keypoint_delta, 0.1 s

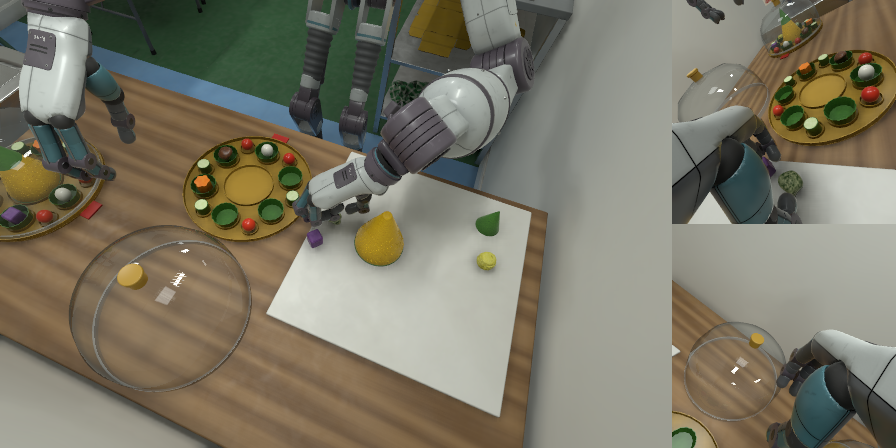R -315 387 341, 0 100 0, -27 0 -96, 48, tips 21 24 153, 34 92 155, 9 92 154. L 12 586 353, 0 100 1, 98 0 22, 29, tips 25 -24 134, 25 -93 135, 9 -54 93. Base. Camera 624, 2 87 50, 100 -3 0

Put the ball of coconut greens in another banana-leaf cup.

R500500500501500505498500496t500500500i500500499m500500500 L500507500496501500505501502t499496500i500504500m500500500 B500500500
